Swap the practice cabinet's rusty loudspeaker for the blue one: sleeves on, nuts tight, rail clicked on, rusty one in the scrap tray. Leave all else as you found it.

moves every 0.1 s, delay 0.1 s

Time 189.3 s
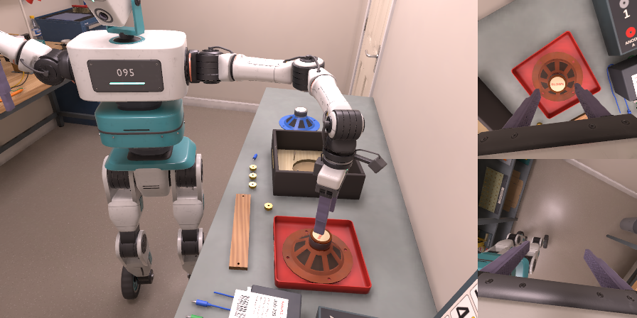C534 R343593438500600500400500494128e294545492 L557648401500600500453500412080e551580476

B496500520
L501500501 B493500534
B491500547
R501499500 L501500501 B489499557
R501500499 L501500501 B488499565
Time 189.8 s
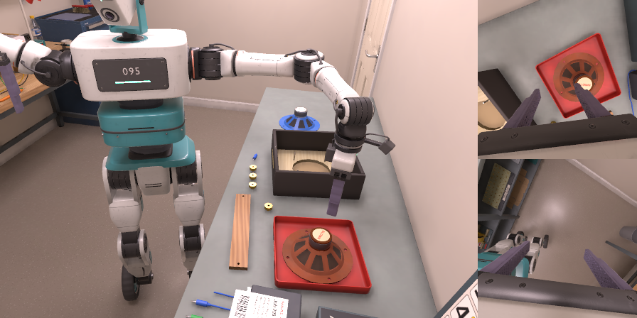C534 R354593432500600500402500480128e299545478 L571648426500600500466500406080e555580499

B487499570
B487499573
B486499573
R500500500 B487499569
B488499562
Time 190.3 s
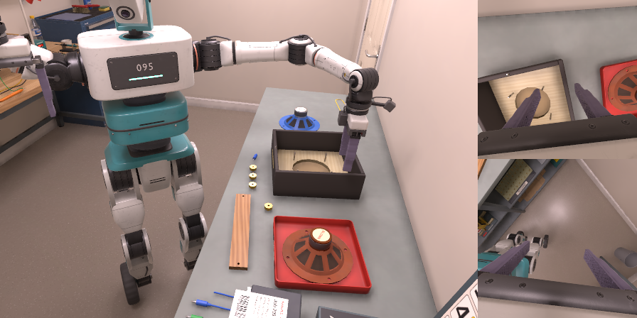C534 R378593425500600500411500454128e312545454 L589648478500600500492500400080e553580544

B490500554
B492500543
L500500499 B495500530
R499500500 B498500516
R498500499 L499500497
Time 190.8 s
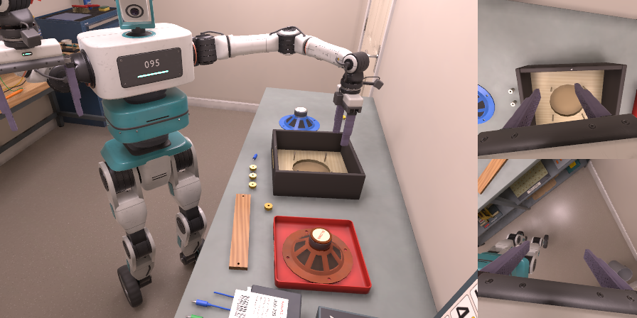C534 R392592424500600500418500442128e322545443 L592647506500600499507499400080e547580566

hold
hold
hold
hold
L497500513500499500500
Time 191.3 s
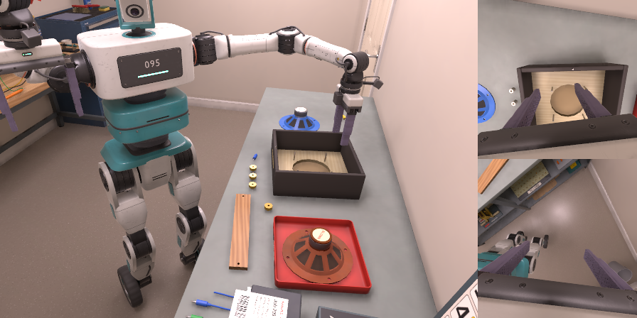C534 R391592423500600500418500442128e322545443 L592648505500600500507500400080e548580566

L494500528500497500500
L491500543500492500500
L488500553500487500500
L487500558500484500500
L487500560500483501500
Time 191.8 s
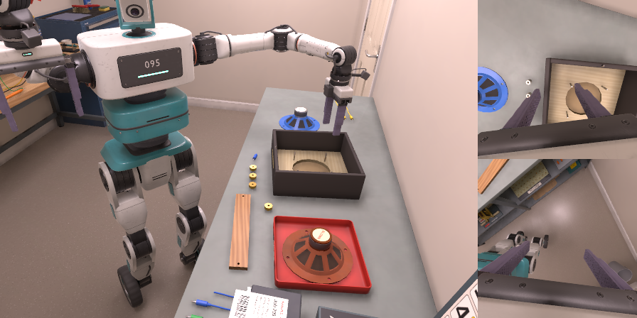C534 R391592423500600500418500442128e322545443 L586648532501600500528499404080e541584589

L487500560500482501500
L487500559501482501500
L487500559501482500500e470516537
L486501559501482501500
L486501559500482501500
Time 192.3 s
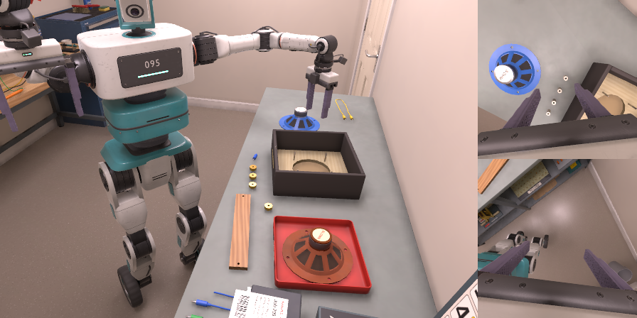C534 R391593423500600500418500442128e322545443 L579648561501600500556499417080e524592612

L487500559500482501500
L488501558501484500500
L488503554501486500500e466493523
L491506542501491500500e475489516
L494508527
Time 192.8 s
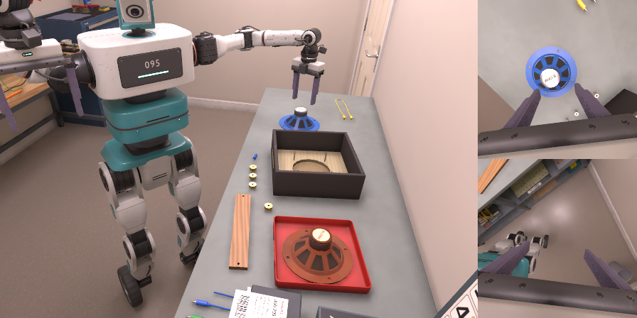C534 R391592423500600500418500442128e322545443 L572649591501600500576499435080e506592625

L497507512
L499503504
hold
L501500500500499500500
hold
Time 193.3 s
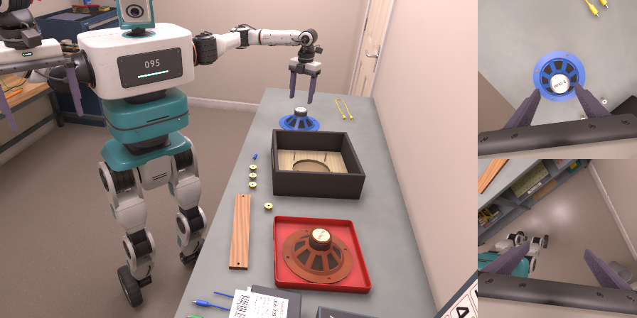C534 R391592423500600500418500442128e322545443 L572651594500600500577500436080e504592626

L501502499500502500500
L503513498500513500500
L505526498500524500500
L504532498500529501500e503505498
L502530499500529500500
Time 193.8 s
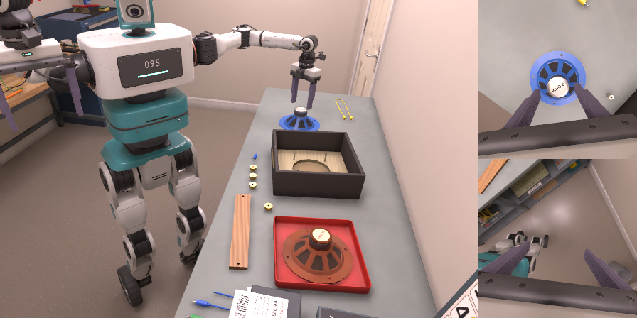C534 R391592423500600500418500442128e322545443 L573660593500600500554500416080e505593625

L501522500500519500500
L500513500500507500460
L500506499500502500460
L500503500500500500460
L500501500500499500460
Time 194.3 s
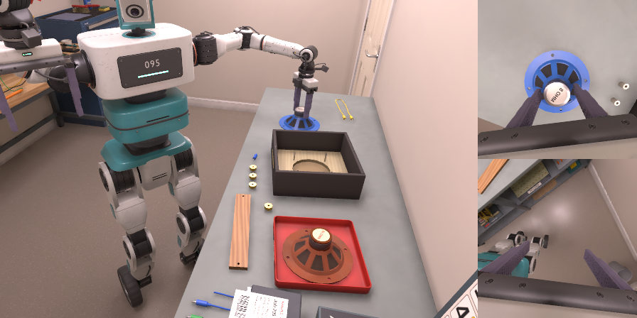C534 R391592423500600500418500442128e322545443 L573667593499600500538500408058e506593625

L500500500500500500460
L500500500500500500490
L500500500500500500490
L500500500500500500490
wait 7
L500500499
hold
hold
L500486499
L500470499e498500501
L500451500500499499500e500499500
